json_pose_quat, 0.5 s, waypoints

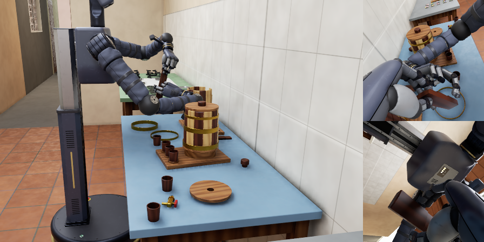R 370 -17 242, -30 95 8, -90 -31 32, 54, tips 15 12 124, 24 81 125, 7 81 125, -10 41 64, -22 40 57. L 393 12 334, -28 -19 -94, -36 93 -8, 5, tips 15 -36 124, 25 -55 126, 6 -56 125, -10 -42 56, -22 -42 51. Base. Camera 117 -1744 559, 20 94 -27, 98 -20 2
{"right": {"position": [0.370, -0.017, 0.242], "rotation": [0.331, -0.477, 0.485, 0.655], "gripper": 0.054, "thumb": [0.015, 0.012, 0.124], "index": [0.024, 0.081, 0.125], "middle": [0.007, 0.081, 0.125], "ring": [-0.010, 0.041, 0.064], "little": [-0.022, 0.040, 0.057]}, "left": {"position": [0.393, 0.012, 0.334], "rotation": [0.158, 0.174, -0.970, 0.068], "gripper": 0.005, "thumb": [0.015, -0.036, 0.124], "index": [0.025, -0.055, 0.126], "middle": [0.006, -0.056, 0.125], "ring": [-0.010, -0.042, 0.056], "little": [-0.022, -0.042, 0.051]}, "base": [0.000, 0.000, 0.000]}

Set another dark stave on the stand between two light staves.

{"right": {"position": [0.368, -0.040, 0.247], "rotation": [0.303, -0.485, 0.508, 0.644], "gripper": 0.053, "thumb": [0.016, 0.012, 0.124], "ring": [-0.010, 0.040, 0.066], "little": [-0.022, 0.040, 0.059]}, "left": {"rotation": [0.156, 0.177, -0.970, 0.063], "gripper": 0.000, "thumb": [0.018, -0.057, 0.115], "index": [0.022, -0.043, 0.121], "middle": [0.005, -0.047, 0.120], "ring": [-0.010, -0.043, 0.056], "little": [-0.021, -0.041, 0.052]}, "base": [0.000, 0.000, 0.001]}
